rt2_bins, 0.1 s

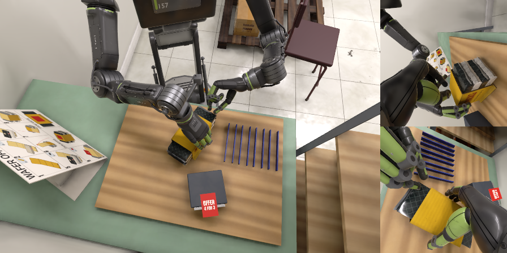R 478 -25 120, -26 -15 -95, 68 67 -29, 96, tips 15 -14 122, 21 111 121, 4 110 123, -13 109 120, -27 105 102. L 436 56 165, 57 -59 -57, 72 69 0, 1, tips 15 -36 124, 16 -59 126, 6 -44 75, -10 -40 66, -21 -39 59. Base. Camera 737 -72 797, -37 5 -93, 20 98 -2

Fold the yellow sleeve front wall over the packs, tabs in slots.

0 129 129 139 128 128 128 0 128 128 128 128 128 128 128 128 128 128 129 127 128 127 129 128 128 128 128 128 128 253 128 128 128 128 128 128 128 128 128 128 128 128 128 128 128 128 128 128
